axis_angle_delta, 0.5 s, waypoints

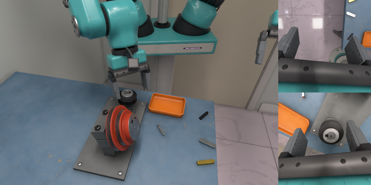R 580 -181 106, 31 13 -94, 36 -93 -1, 80. L 661 159 231, 49 -15 -86, -44 -90 -9, 94. Camera 1033 -188 484, -75 5 -66, 6 100 0

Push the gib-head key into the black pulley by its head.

right position: 2.6 8.6 3.0; rotation: 0.19 -0.65 -0.73 13.2; gripper: 4.7
left position: 0.0 0.0 0.0
